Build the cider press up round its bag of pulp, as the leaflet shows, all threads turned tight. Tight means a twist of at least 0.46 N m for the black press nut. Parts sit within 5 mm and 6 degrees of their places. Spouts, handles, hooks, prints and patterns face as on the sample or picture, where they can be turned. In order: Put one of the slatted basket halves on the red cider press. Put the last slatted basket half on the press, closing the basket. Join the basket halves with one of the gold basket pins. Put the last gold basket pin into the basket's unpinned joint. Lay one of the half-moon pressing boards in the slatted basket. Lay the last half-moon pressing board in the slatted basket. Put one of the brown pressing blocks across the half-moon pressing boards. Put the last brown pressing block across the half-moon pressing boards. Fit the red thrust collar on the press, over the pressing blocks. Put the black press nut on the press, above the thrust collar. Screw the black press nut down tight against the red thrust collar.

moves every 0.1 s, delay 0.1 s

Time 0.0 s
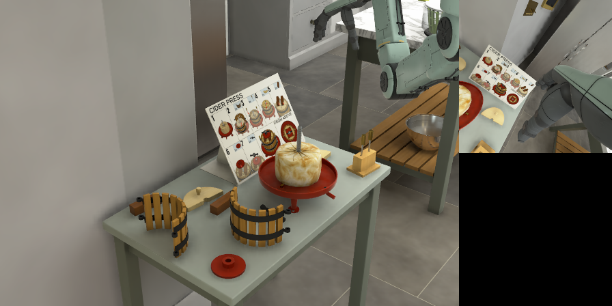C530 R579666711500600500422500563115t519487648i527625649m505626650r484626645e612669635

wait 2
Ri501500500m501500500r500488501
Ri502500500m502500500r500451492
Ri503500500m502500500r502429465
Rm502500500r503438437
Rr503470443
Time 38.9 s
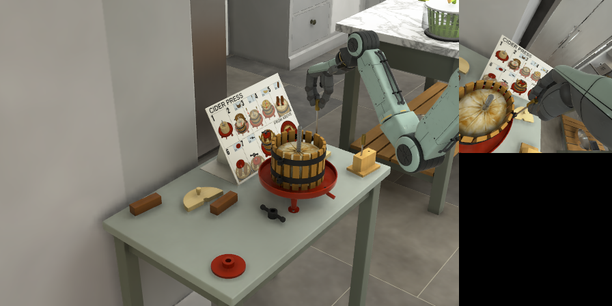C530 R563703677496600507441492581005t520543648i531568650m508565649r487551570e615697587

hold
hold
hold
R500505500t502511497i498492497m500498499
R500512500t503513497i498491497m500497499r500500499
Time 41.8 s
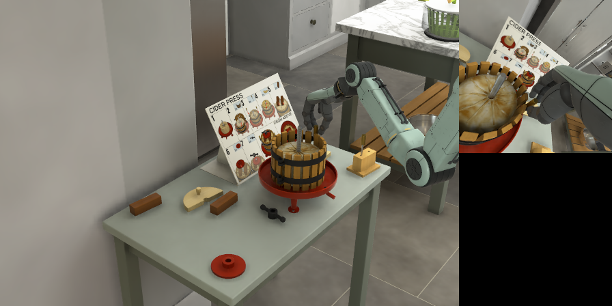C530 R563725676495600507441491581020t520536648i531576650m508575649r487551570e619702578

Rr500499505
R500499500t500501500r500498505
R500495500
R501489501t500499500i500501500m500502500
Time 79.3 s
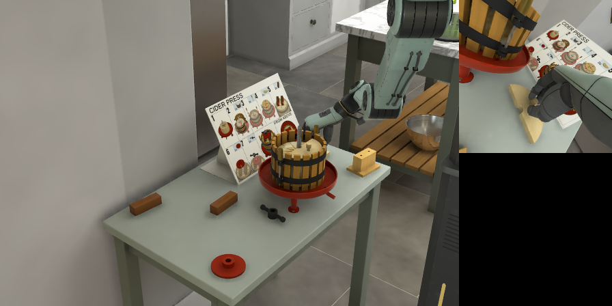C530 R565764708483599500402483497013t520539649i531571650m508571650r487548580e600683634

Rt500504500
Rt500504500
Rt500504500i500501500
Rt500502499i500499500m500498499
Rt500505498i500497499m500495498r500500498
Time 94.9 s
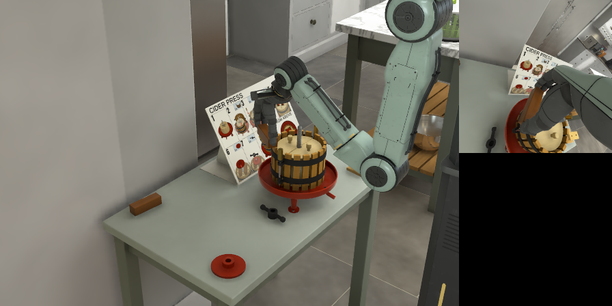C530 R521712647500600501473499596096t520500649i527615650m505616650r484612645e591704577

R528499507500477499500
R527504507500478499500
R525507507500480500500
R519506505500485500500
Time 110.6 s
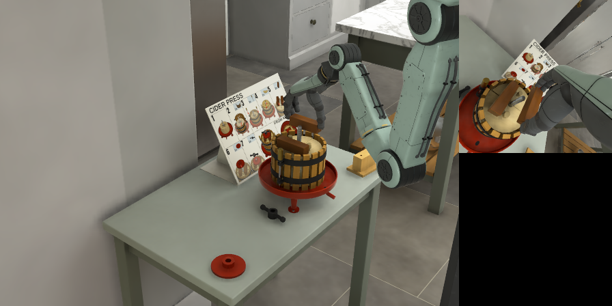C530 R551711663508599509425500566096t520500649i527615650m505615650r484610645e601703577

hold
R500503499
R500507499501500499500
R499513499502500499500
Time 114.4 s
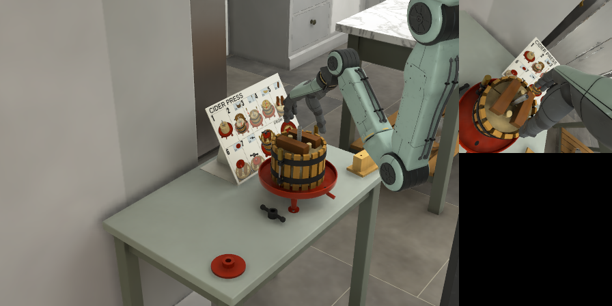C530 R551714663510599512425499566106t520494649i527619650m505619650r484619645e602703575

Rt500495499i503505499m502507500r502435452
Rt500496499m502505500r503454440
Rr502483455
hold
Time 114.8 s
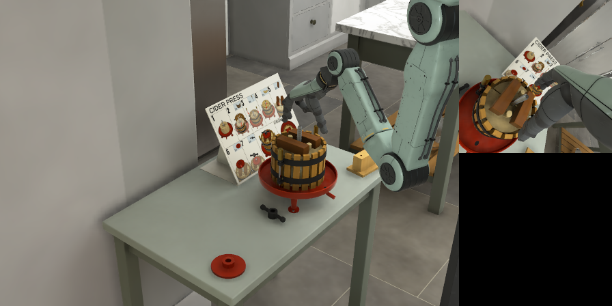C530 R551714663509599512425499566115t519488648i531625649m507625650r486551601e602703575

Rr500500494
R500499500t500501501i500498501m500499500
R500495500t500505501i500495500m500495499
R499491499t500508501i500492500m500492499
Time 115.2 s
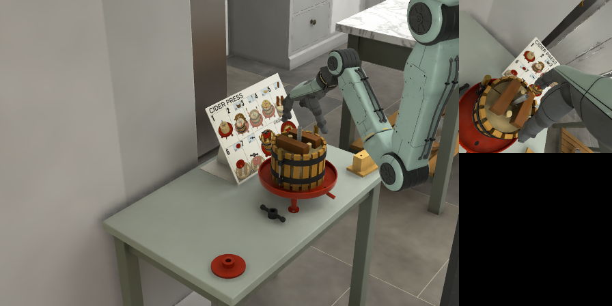C530 R551714663510599512425499566115t519487647i531625649m508625650r486549580e602703575

R497486494t500511501i500491500m500490500
R494485488499498500500t500510500i500490500m500489500
R487493478499496500500t500507500i500490500m500489500
R480503467499494501500t500505499i500489500m500489500
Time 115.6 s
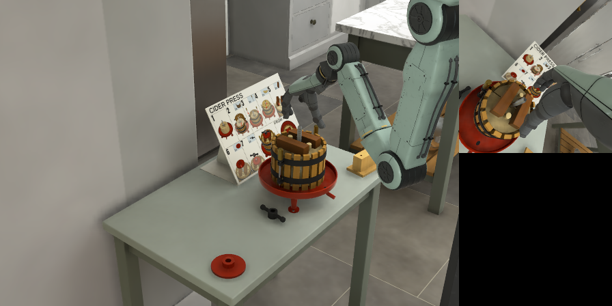C530 R550708661509599512424499565097t519498650i531614650m508614650r486549580e601703577

R477510460498493501500t500503498i500489500m500489500
R476513459498493501500t500506499i500489500m500489500
R475515459498493501500t500509500i500489500m500489500
R475516458497493501500t500510500i500489500m500489500
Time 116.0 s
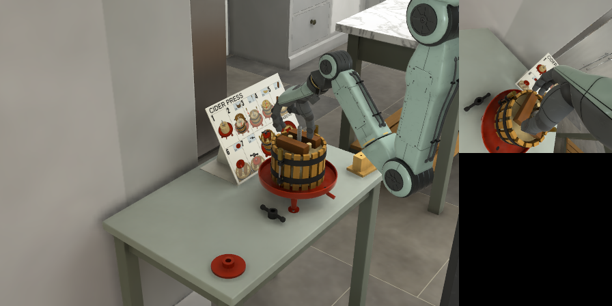C530 R539711645507599511418500558076t520505649i531600650m508600650r486549580e604704568

R475515458497493502500t500511500i500495500m501495500
R476515458498493502500t500511500i500496500m501496500
R476516458498492501500t500501500i500499500m500499500
R476516458498492501500t500504500i500495500m500495500r500500498
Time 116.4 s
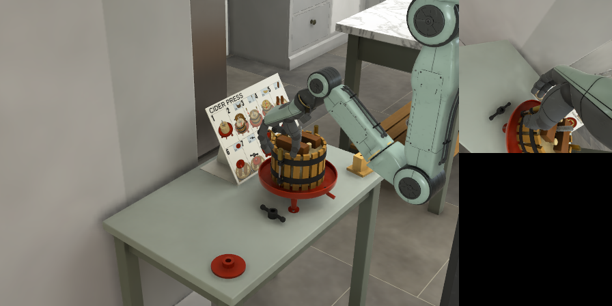C530 R528718627505599509413500549054t520517648i531590650m508591650r486549580e609704562

R475517459497493502500t500501500i500499500m500499500r500500499
R476519460497493502500t500505500
R476521460498493501500t500503500i500501500m499500500
R476522460498493501500t500508499i499497499m500496499r500500498
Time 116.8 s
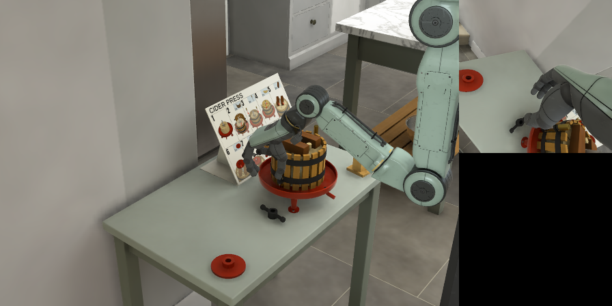C530 R517726609503600506408500539049t520520649i531588650m508589650r486549579e614704561

R477523462497493502500t500502500i500501500m500501500r500500501
R477525462497494502500i500501500m500501500
R477527463498494501500
R478528464498494501500
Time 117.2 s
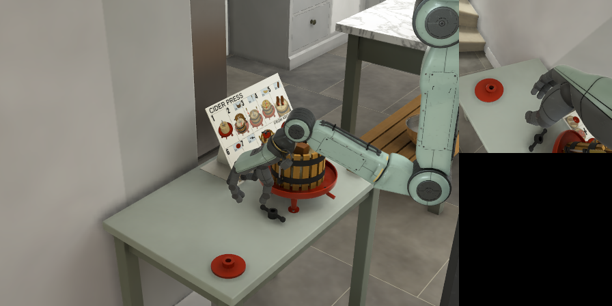C530 R507734594502600504405500530043t520525648i530587650m508587649r486549579e614704562

R479530465497494501500
R480530466497494501500
R482528471498495501500
R484523476498496501500
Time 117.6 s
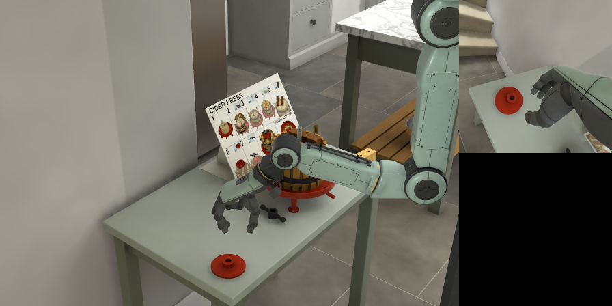C530 R498747578502600502402501521046t520524649i531589650m508589649r486549580e611704564

R489517483499497501500
R493510490499498501500
R497504496
hold
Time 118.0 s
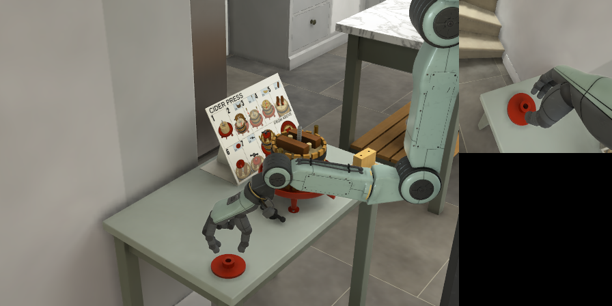C530 R491757568501600501401501516046t520524649i531589650m508589649r486549580e607704564

hold
R500503500
R500507500
R500512500
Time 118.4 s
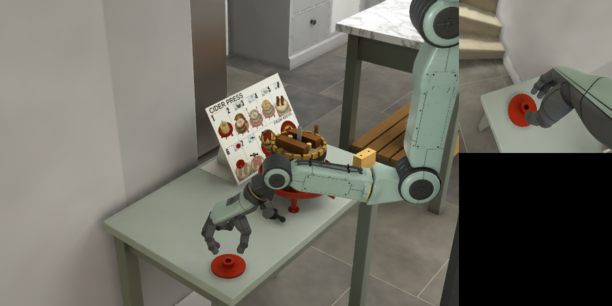C530 R491757568500600500401500515046t520524649i531589650m508589649r486549580e607704564

R500515500
R500517500
R500516500
R500512501
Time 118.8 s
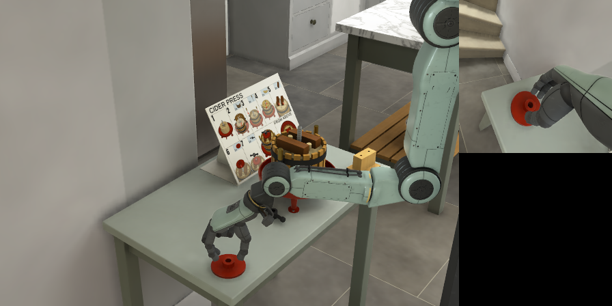C530 R491763568500600500401500515046t520524649i531589650m508589649r486549580e607704564

R500508501
hold
hold
hold
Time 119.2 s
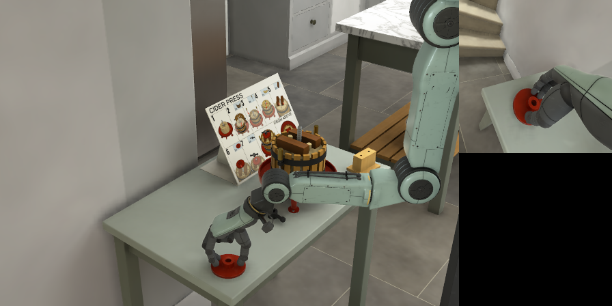C530 R491767568500600500401500515046t520524649i531589650m508589649r486549580e607704564

Rt500503500i500497500m500497500
Rt500507500i500494500m500494500
Rt500510500i500491500m500491500
Rt500511500i500489500m500489500
Rt500510500i500489500m500490500
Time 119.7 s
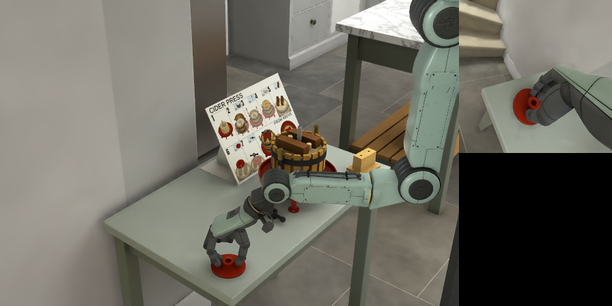C530 R491767568500600500401500515031t520531649i531582650m508581650r486549580e607704564

Rt500500499i500501500m500501500r500500499
Rt501505498i499500499m500502499r500500497
Rt501510496i499499498m500500498r500500496
Rm500497498
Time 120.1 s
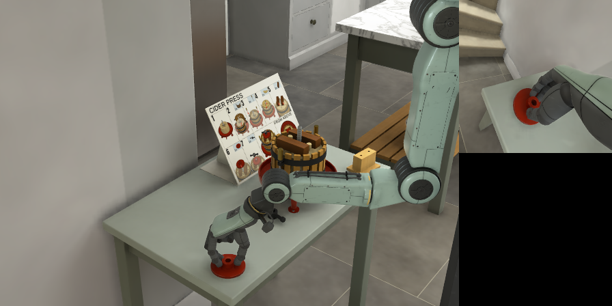C530 R491767568500600500401500515027t520533648i531580650m508580649r486549578e607704564

R500498500t501510498i499493499m500494499r500500497
R500495500m500494499r500500497
R500490500r500500497
R500481500t501511498i499493498m500494498r500501497
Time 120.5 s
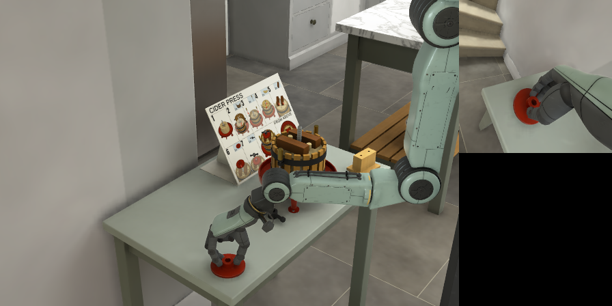C530 R491766568500600500401500515025t520535648i530579650m508578650r486549574e607704564

R500472501r500501497
R504464508500502501500
R511462520500505500500m500495498r500501497
R517464529500507500500
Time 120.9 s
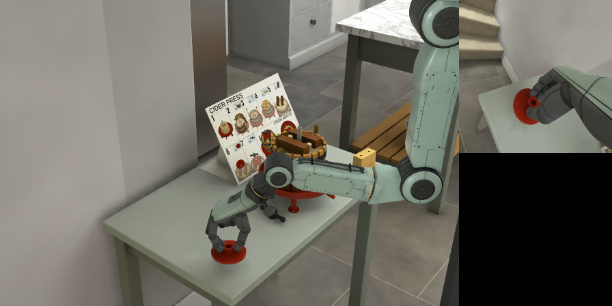C530 R492754571499600500402499518025t520534649i530579650m508578650r486550571e608704564

R520466534500508500500
R521467535500509499500r500501498
R520467536500509499500
R520467536500509499500
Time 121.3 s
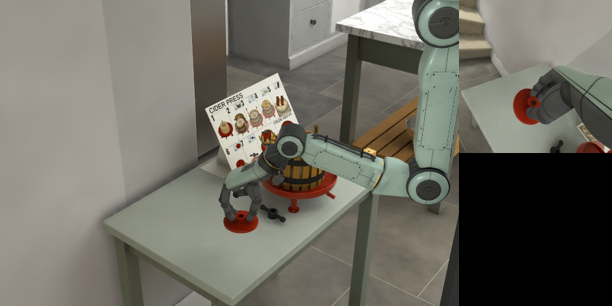C530 R501739585499600499405500530025t520534649i530579650m508578650r486551568e613704563

R521467536501509499500
R521467535501509500500
R520466536501509500500
R520466536500509499500
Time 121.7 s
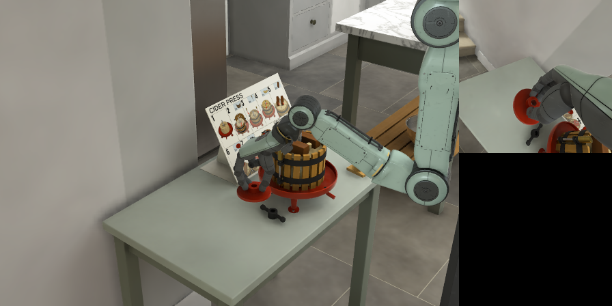C530 R510727598499600500409499541025t520534649i530579650m508578650r486551567e614704562

R520467536500509499500
R520468537501509499500
R521470538501509499500
R523473540500510499500
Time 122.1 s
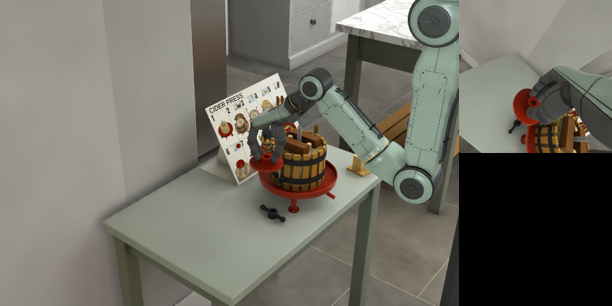C530 R520712616499600500416499554025t520534649i530579650m508578649r486551567e608704563

R524478541500510499500
R524483543501510499500
R525488545501511499500
R526493546501511499500
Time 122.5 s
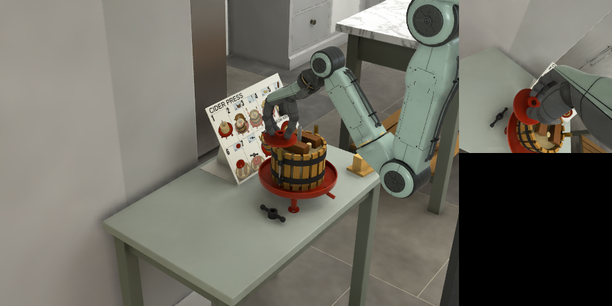C530 R530704631499600500423500564025t520534649i530579650m508578649r486551567e602704569

R526498545501511500500
R524502542500511500500
R520505536500509499500
R515506528501507499500
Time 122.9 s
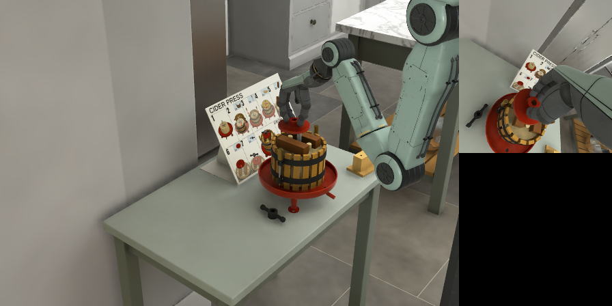C530 R543704651499600499436500577025t520534649i530579650m508578649r486551567e600703576

R510504519501505500500
R506502510501503500500
hold
hold
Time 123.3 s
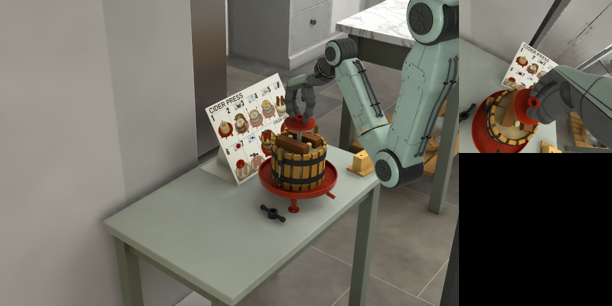C530 R547705658499600499441500581025t520534649i530579650m508578649r486551567e600703578

hold
R500501500
R500504500500500499500
R500505500
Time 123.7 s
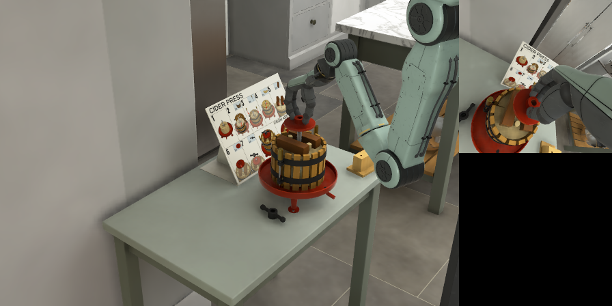C530 R547706659500600500441500581025t520534649i530579650m508578649r486551567e600703578

R500506499500500500500
R500509500
R500512500
R500514500
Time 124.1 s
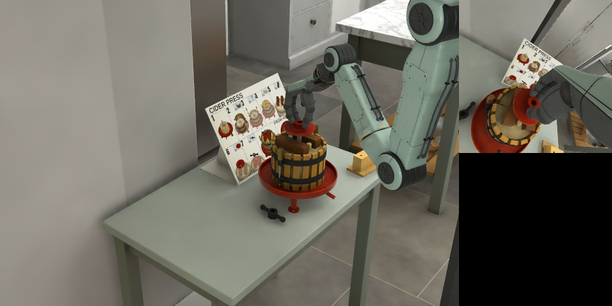C530 R547711659500600500441501581025t520534649i530579650m508578649r486551567e601703576

R500515500
R500512500
R500509500
R500504500
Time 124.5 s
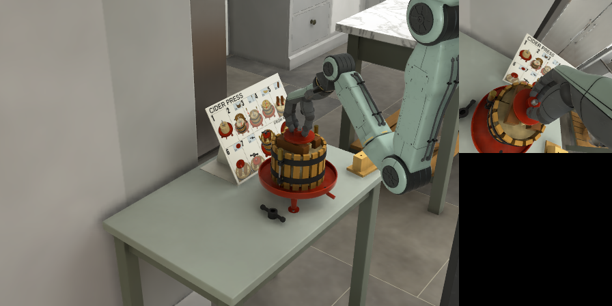C530 R547716658500600500441501581025t520534649i530578650m508577649r486551567e603703572

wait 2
R500501500t500509498i500496499m500497499
Rt500503500i500499500m500499500
Rt500499500i500501500m500501500
hold
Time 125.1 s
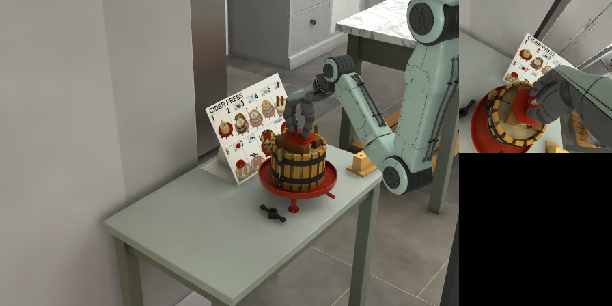C530 R547717659500600500441500581026t519533649i531579650m508578649r486551567e603703571

Rt500499500i500501500m500501500
Ri500501500m500501500
Rt500497500i500503500m500503500
Rt500493499i500507500m500507500r500499503
Rt500494499r500497507
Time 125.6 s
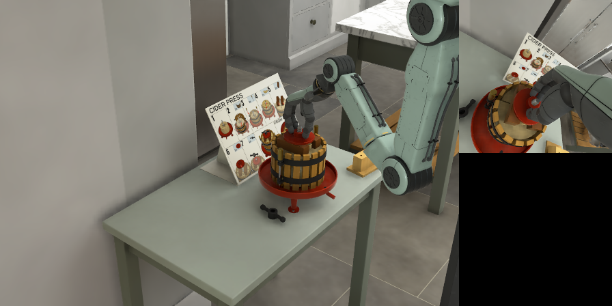C530 R547718658500600500441500581031t519531649i531581650m508580649r486551567e603704571

Rt500496500i500503500r500497508
Rr500498508
Rr500500505
Rr500500504
